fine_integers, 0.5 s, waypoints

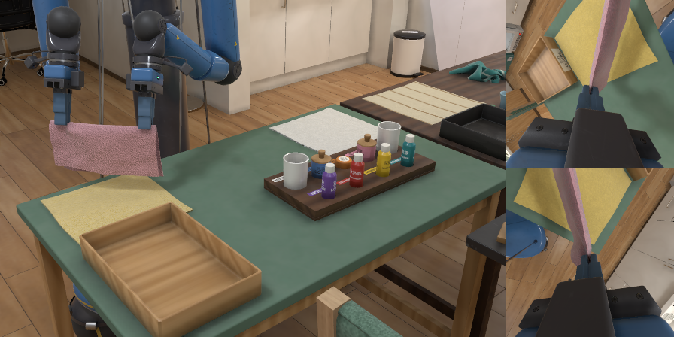R 378 -90 941, 37 -1 -93, 93 -1 37, 5. L 379 111 939, 44 0 -90, -90 1 -44, 5. Base. Camera 1574 512 1458, -88 -11 -46, -12 99 -1
37752,-8997,94051,20174,20041,3824,478,37932,11121,93894,-19646,19753,-4500,470,0,0,0

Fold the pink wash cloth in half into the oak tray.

39218,-7803,94840,20639,19752,4030,560,40325,12329,94669,-19192,20180,-4447,528,0,-1,0
